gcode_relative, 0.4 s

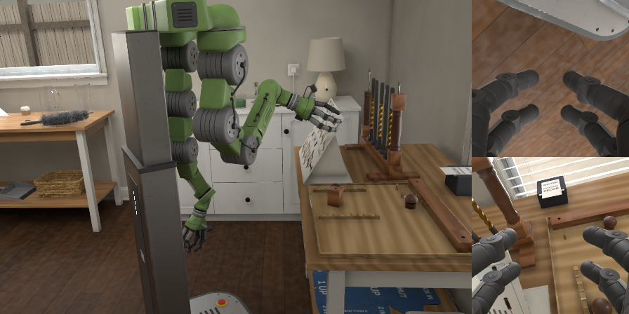R 546 -90 1033, 77 -46 -44, -57 -80 -18, 58, tips 18 -37 147, 18 37 147, -18 37 146, -18 -38 147. L 75 288 459, -36 -2 -93, -88 -33 34, 20, tips 18 18 146, 18 -18 146, -18 -18 146, -18 18 146. Base. Camera -378 -1292 1402, 38 87 -31, 91 -42 -5

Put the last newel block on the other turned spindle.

T1 G91 G1 X-44.8 Y-38.8 Z-72.0 A-0.7 B4.0 C-4.9 S58.6
